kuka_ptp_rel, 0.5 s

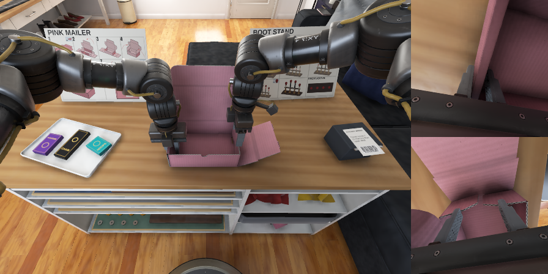R joints 104 10 -119 88 -64 14 76, 557 -111 82, 1 0 -100, -100 -3 -1, 65. L joints 95 14 -111 93 -69 4 -10, 523 115 35, 0 -1 -100, 2 -100 1, 21. Torso joints 651. Base. Head 0 50. Camera 125 1 583, 64 0 -77, 0 -100 0

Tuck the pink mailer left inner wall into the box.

R: PTP_REL {A1 -0.01, A2 0.06, A3 -0.01, A4 0.03, A5 0.00, A6 -0.02, A7 -0.04}
R: GRIP(66.1)
L: PTP_REL {A1 0.46, A2 0.47, A3 0.42, A4 0.76, A5 -0.12, A6 0.03, A7 0.28}
L: GRIP(12.1)
